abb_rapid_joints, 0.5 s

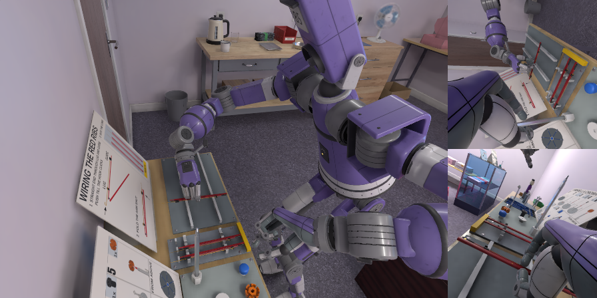R joints 87 38 -74 88 114 -50 -55, 487 -5 41, -11 33 -94, 10 94 32, 0, tips 18 36 106, 19 57 108, 6 43 69, -10 41 61. L joints 98 108 -74 131 127 -33 -103, 416 309 212, 72 1 -69, -1 100 0, 5, tips 15 -33 124, 15 -61 126, 6 -44 74, -10 -40 66. Torso joints 384. Base. Camera 611 585 710, -26 -76 -60, -96 28 7
T_ROB_R: MoveAbsJ [87.5,38.0,-73.6,88.5,114.0,-49.7,-55.1], vmax, fine, tool0;
T_ROB_R: g_MoveTo 0.0;
T_ROB_R: Set_thumb [17.7,36.0,105.9];
T_ROB_R: Set_index [18.6,56.6,107.7];
T_ROB_R: Set_middle [6.2,43.4,68.5];
T_ROB_R: Set_ring [-9.7,41.2,60.8];
T_ROB_L: MoveAbsJ [98.4,108.2,-73.7,130.7,127.3,-33.4,-103.2], vmax, fine, tool0;
T_ROB_L: g_MoveTo 4.8;
T_ROB_L: Set_thumb [14.9,-32.7,124.5];
T_ROB_L: Set_index [15.4,-61.2,125.7];
T_ROB_L: Set_middle [6.4,-43.8,74.2];
T_ROB_L: Set_ring [-9.8,-40.3,65.9];
Set_torso [383.6];
Set_base [0.0,0.0,0.0];

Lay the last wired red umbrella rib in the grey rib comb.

T_ROB_R: MoveAbsJ [90.0,22.2,-77.1,81.3,107.5,-46.7,-48.5], vmax, fine, tool0;
T_ROB_R: Set_thumb [18.2,36.8,105.0];
T_ROB_R: Set_index [18.9,54.9,106.7];
T_ROB_R: Set_middle [6.2,43.4,69.1];
T_ROB_R: Set_ring [-9.7,40.7,61.5];
T_ROB_L: MoveAbsJ [98.4,108.3,-73.6,130.7,127.4,-33.4,-103.3], vmax, fine, tool0;
T_ROB_L: g_MoveTo 4.9;
T_ROB_L: Set_index [15.4,-60.4,125.7];
T_ROB_L: Set_middle [6.4,-43.7,73.5];
T_ROB_L: Set_ring [-9.8,-40.4,65.2];
